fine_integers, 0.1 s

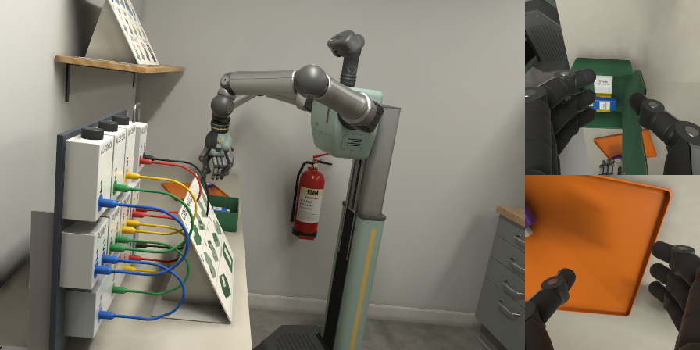R 502 -344 963, 4 3 -100, -42 91 1, 76, tips 0 -48 145, 23 46 147, 0 46 147, -23 46 147. L 577 189 1097, -4 -18 -98, 97 -22 0, 34, tips 0 26 145, 23 -25 146, 0 -25 146, -23 -25 147. Base. Camera 849 1787 1451, -26 -94 -21, -96 24 13
50218,-34412,96302,-6732,30246,374,7596,0,-4772,14519,2303,4587,14676,0,4594,14680,-2303,4571,14688,57675,18904,109667,23593,18781,-2200,3352,0,2621,14479,2303,-2497,14641,0,-2501,14645,-2303,-2486,14652,0,0,0

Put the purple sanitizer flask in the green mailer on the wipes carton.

50382,-40694,95395,-8456,29871,161,7699,0,-4813,14517,2303,4625,14676,0,4632,14680,-2303,4639,14683,57682,18947,109644,23585,18775,-2209,3387,0,2618,14512,2303,-2508,14635,0,-2459,14650,-2303,-2476,14658,4,5,-3
